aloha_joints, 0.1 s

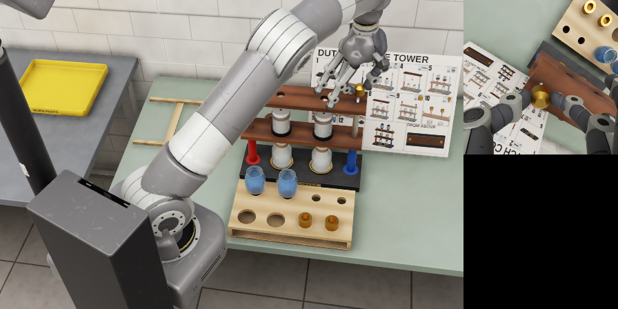R joints 32 43 33 76 -47 81 -163, 694 -136 351, 0 0 -100, -80 60 0, 23, tips 0 -24 175, 30 94 176, 0 21 178, -30 100 174. Torso joints 833. Base. Camera -469 -606 1451, 53 42 -74, 55 -83 -7
[0.563, 0.748, 0.578, 1.322, -0.818, 1.408, -2.848, 0.15, 0.000, -0.024, 0.175, 0.030, 0.094, 0.176, 0.000, 0.021, 0.178, -0.030, 0.100, 0.174, 0.833, 0.000, 0.000, 0.000]

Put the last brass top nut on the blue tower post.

[0.563, 0.751, 0.577, 1.323, -0.817, 1.403, -2.845, 0.05, 0.000, -0.016, 0.172, 0.030, 0.094, 0.177, 0.000, 0.008, 0.172, -0.030, 0.100, 0.175, 0.833, 0.000, 0.000, 0.000]
